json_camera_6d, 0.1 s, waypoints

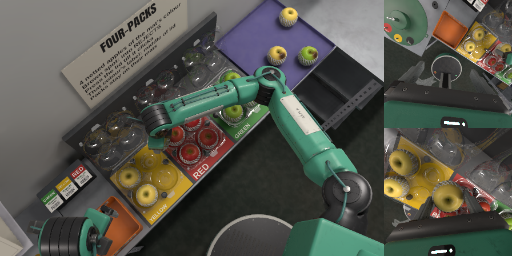R -114 39 1104, -7 30 95, 6 -95 30, 73. L -209 255 746, 1 33 95, 40 -87 30, 110. Base. Camera 1193, 0 -32 -95
{"right": {"position": [-0.114, 0.039, 1.104], "rotation": [-0.996, -0.081, -0.045, 0.064, -0.952, 0.300], "gripper": 0.073}, "left": {"position": [-0.209, 0.255, 0.746], "rotation": [-0.917, -0.376, 0.135, 0.400, -0.867, 0.297], "gripper": 0.110}, "base": [0.000, 0.000, 0.000]}

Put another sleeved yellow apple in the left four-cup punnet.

{"right": {"position": [-0.141, 0.055, 1.098], "rotation": [-0.993, -0.109, -0.043, 0.092, -0.952, 0.292], "gripper": 0.069}, "left": {"position": [-0.209, 0.255, 0.746], "rotation": [-0.917, -0.377, 0.135, 0.400, -0.867, 0.296], "gripper": 0.110}, "base": [0.000, 0.000, 0.000]}
